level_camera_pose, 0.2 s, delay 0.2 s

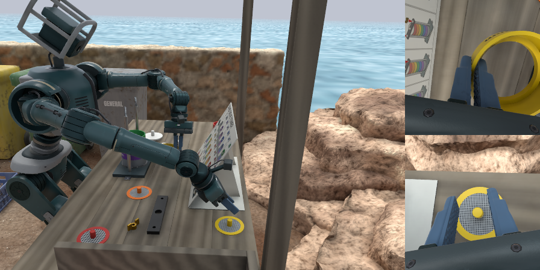R 101 537 783, 64 75 15, 22 1 -97, 36. L -88 508 1111, -2 96 -27, -100 0 8, 6. Base. Camera 613, 1 37 93, 100 -2 0
R525634446564575515522501403036 L478627528498596473400500508006 B500500500

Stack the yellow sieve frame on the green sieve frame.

L463605537493596474403499525000
